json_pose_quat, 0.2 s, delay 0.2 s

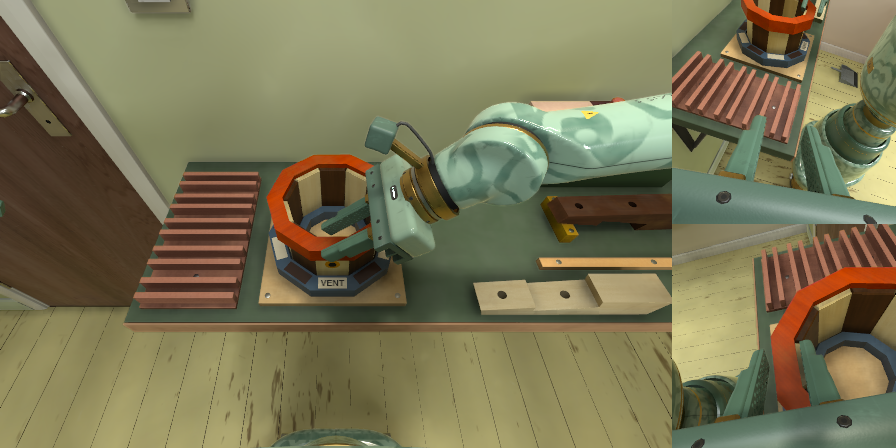R 368 4 140, -2 76 -65, 100 2 0, 30. L 353 391 198, 10 -83 -55, -99 -13 0, 34. Base. Head 0 54. Camera 152 0 472, 59 0 -81, 0 -100 0
{"right": {"position": [0.368, 0.004, 0.140], "rotation": [0.297, -0.635, -0.650, -0.291], "gripper": 0.030}, "left": {"position": [0.353, 0.391, 0.198], "rotation": [0.315, 0.659, -0.581, 0.358], "gripper": 0.034}, "base": [0.000, 0.000, 0.000], "head": [-0.002, 0.943]}

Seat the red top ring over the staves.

{"right": {"position": [0.370, -0.038, 0.180], "rotation": [0.297, -0.635, -0.651, -0.292]}, "head": [-0.002, 0.941]}
